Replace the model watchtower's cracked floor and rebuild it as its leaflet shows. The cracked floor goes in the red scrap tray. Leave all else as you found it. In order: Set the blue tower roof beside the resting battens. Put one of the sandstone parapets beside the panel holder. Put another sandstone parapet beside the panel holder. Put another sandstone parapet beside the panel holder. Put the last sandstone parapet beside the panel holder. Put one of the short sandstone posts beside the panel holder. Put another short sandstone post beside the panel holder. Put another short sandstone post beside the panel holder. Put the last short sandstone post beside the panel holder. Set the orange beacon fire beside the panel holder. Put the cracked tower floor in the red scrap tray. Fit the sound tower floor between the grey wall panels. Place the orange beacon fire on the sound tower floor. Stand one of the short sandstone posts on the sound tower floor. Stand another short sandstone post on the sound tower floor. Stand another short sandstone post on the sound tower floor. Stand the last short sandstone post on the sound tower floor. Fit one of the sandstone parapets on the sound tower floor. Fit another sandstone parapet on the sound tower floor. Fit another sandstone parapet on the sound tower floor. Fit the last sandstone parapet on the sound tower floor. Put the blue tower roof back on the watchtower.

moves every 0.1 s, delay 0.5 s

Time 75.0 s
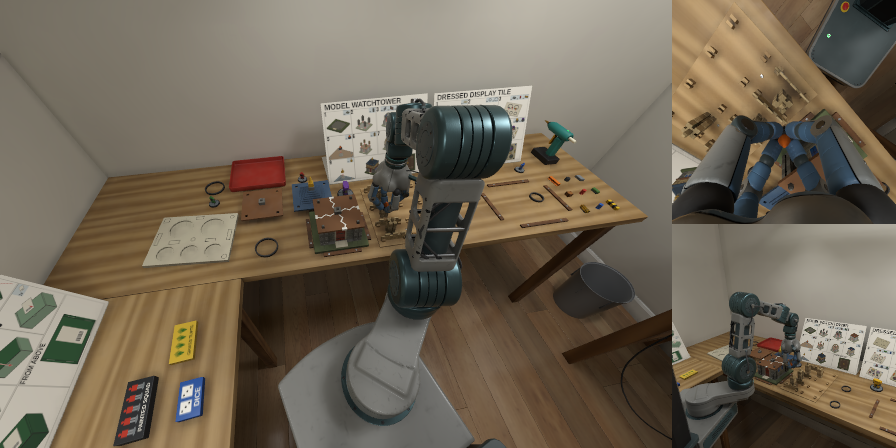C550 R543647393500600500401500483013t500485657i516500657m500517657r484500657e543550329

R517531500
R506523500
R502514500
R500507500
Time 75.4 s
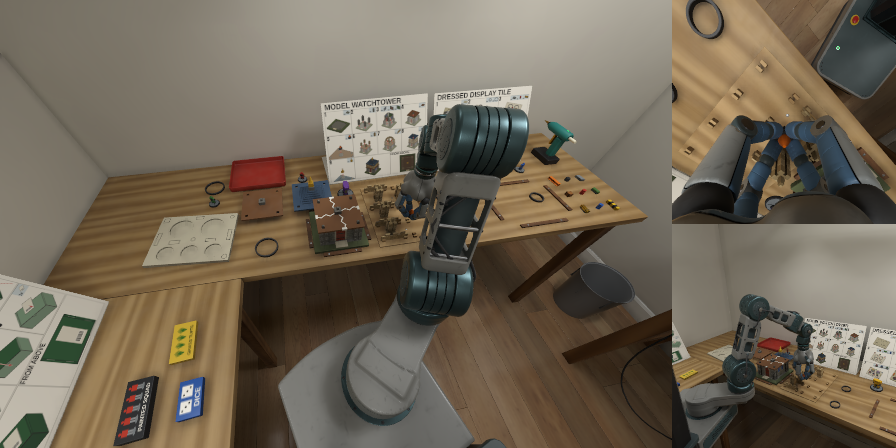C550 R565656394500600500401500483013t500485657i516500657m500517657r484500657e553553334

R499502500500501500500
R499500500
hold
Rt500506497i490500495m500489494r509500495
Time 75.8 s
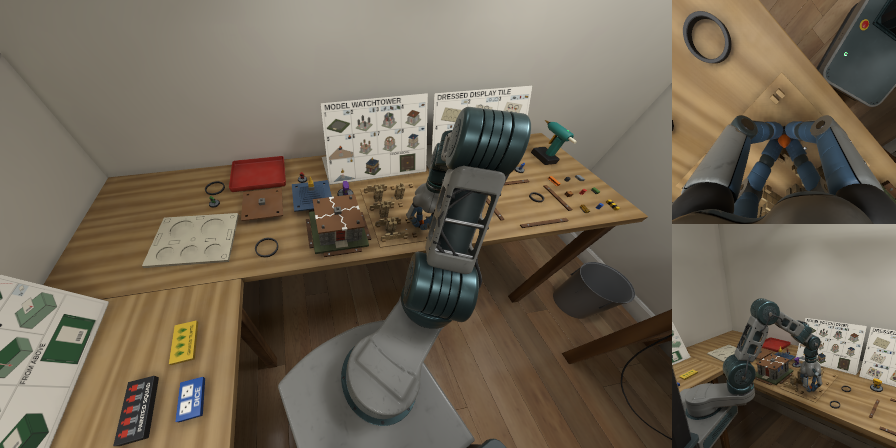C550 R574669394500600500401500483013t500485657i516500657m500517657r484500657e559557341

Rt500502499i497500498m500496498r503500498
Rt500499500i501500500m500501500r499500500
Rt500497500i503500500m500503500r497500500
Rt500495500i505500500m500505500r495500500
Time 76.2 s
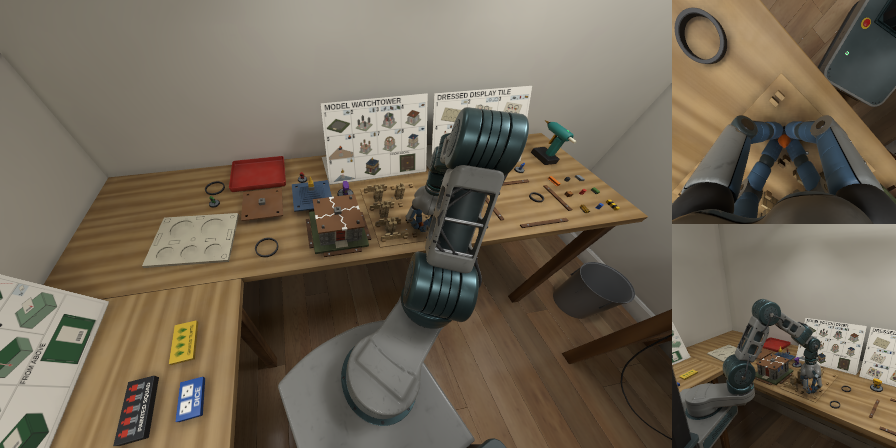C550 R574670394500600500401500484013t500485657i516500657m500517657r484500657e559558342

Rt500491500i509500500m500509500r491500500
Rt500493500i507500500m500506500r494500500
Ri504500500
hold
